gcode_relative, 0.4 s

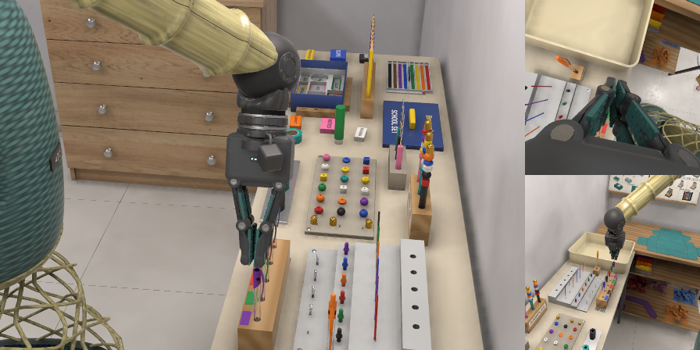R 565 -346 183, -5 -42 -91, -99 12 0, 3. Camera 599 -1084 744, -3 85 -52, 100 3 0

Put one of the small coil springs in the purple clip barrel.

G91 G1 X0.4 Y0.4 Z-12.3 A0.0 B0.0 C0.0 S0.0
